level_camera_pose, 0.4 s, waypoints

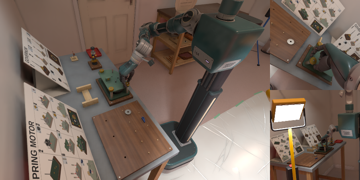R -9 578 650, 0 100 1, -86 1 -51, 9, tips -1 29 124, 33 62 126, 7 45 70, -10 43 61, -22 41 55. Base. Camera 671, 5 70 72, 100 -7 0
R498645412500600501414501449009t500500500i500500500m500500500r500500500l500500500 B500500500

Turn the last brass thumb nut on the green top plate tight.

R498645412501600501414501449000t512513500i492485497l501500499
